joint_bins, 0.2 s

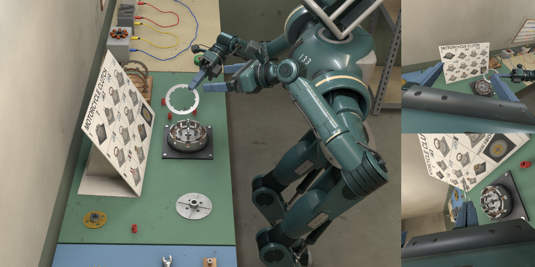R joints 22 38 -24 132 -126 60 75, 448 -77 179, 57 70 -43, -5 -49 -87, 1. L joints 16 95 28 140 -88 54 31, 383 224 415, 82 -42 -38, -49 -87 -8, 110. Torso joints 376. Base. Camera 465 1459 1236, -3 -77 -63, -100 1 3

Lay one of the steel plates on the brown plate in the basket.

101 115 122 117 125 94 118 1 128 128 128 128 128 128 128 255 128 128 128 128
